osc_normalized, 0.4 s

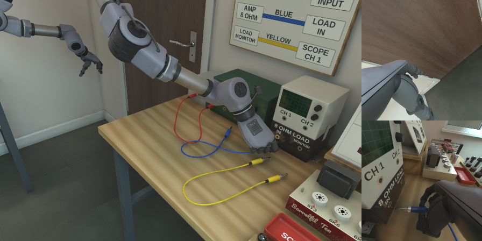R 316 -782 31, 44 4 -90, -20 -97 -14, 2, tips 14 34 108, 22 56 109, 5 45 63, -12 43 56, -28 40 51. L 194 245 -25, -12 32 -94, -99 -11 9, 96, tips 15 12 123, 26 -105 124, 5 -106 125, -16 -106 122, -40 -102 103. Base. Camera -325 -1095 542, 56 63 -54, 76 -65 3

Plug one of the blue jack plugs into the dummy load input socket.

[0.077, -0.006, 0.005, 0.002, 0.001, -0.150, 1.00, 0.000, 0.000, 0.000, 0.000, 0.000, 0.000, 0.000, 0.000, 0.000, 0.000, 0.000, 0.000, 0.000, 0.000, 0.000, 0.000, 0.000, 0.000, 0.000, 0.000, 0.000, -1.00, 0.000, 0.000, 0.000, 0.000, 0.000, 0.000, 0.000, 0.000, 0.000, 0.000, 0.000, 0.000, 0.000, 0.000, 0.000, 0.000, 0.000, 0.000]
